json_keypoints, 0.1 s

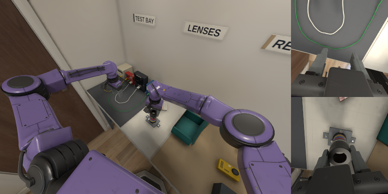R 474 145 114, 0 0 -100, 5 -100 0, 51. L 490 441 150, 0 0 -100, -20 -98 0, 59. Base. Camera 122 35 656, 62 30 -73, 43 -90 0
{"right": {"points": [473.9, 145.2, 234.2, 472.5, 180.3, 114.0, 476.3, 109.1, 114.3]}, "left": {"points": [489.6, 440.9, 270.0, 482.0, 401.9, 150.1, 497.7, 479.2, 149.9]}, "base": [0.0, 0.0, 0.000]}

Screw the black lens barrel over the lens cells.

{"right": {"points": [474.0, 145.3, 215.2, 473.1, 173.7, 95.1, 476.1, 116.1, 95.3]}, "left": {"points": [489.5, 440.6, 270.0, 482.0, 401.8, 150.1, 497.7, 479.1, 150.0]}}
